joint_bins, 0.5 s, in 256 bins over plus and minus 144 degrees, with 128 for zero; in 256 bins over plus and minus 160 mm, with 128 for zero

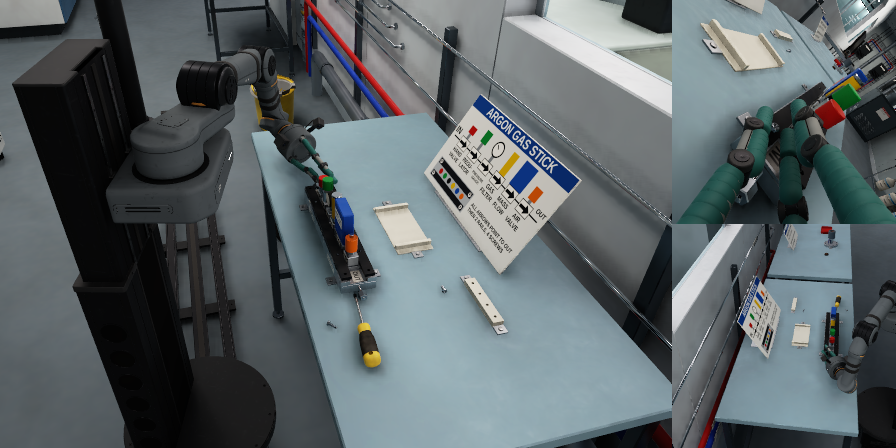R joints -68 -9 93 68 -84 113 -141, 373 287 60, 56 -81 -18, 10 -15 98, 22. Torso joints 816. Base. Camera 406 -991 846, -1 81 -59, 100 1 0

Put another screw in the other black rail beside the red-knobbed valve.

129 126 118 138 129 128 130 44 128 128 128 128
